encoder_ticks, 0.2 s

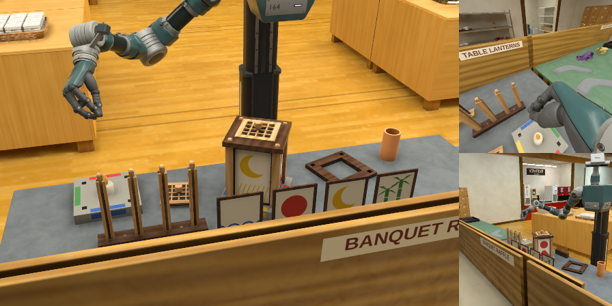R joints -20 43 54 99 63 -67 30, 399 -581 275, 47 38 -80, 64 -77 1, 0, tips 14 41 125, 23 49 125, 6 53 124, -10 41 61, -21 40 55. Torso joints 789. Base. Camera 1522 -503 800, -83 20 -51, 23 97 0
1822,2532,2668,3173,2764,1286,2394,0,14,41,125,23,49,125,6,53,124,-10,41,61,-21,40,55,789,0,0,2048

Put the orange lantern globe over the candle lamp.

1825,2475,2634,3113,2752,1363,2314,1,15,46,123,24,49,124,6,52,124,-10,41,60,-21,40,56,789,0,0,2048
